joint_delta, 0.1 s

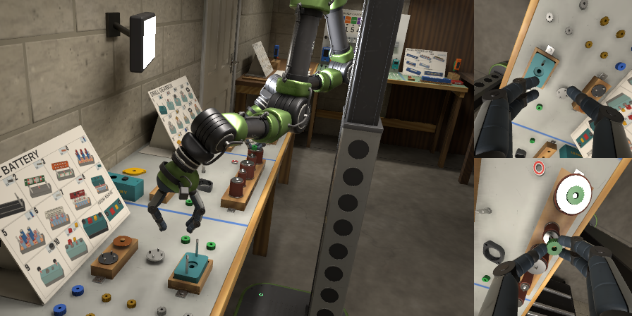R joints -49 -36 123 -14 -50 -158, 239 -69 128, 1 0 -100, -84 -54 -1, 15, tips 0 -16 145, 12 16 146, -12 15 146. L joints 70 2 98 28 -71 133, 276 617 156, 0 0 -100, 91 42 0, 43, tips 0 30 145, 12 -29 146, -12 -29 147. Torso joints 836. Base. Camera -20 1395 648, 20 -91 -36, -97 -24 8

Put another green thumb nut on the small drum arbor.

R500497502500502501485t500514495i500488496m500488495 L501497506500498500501i500500500m500501500 B501501500
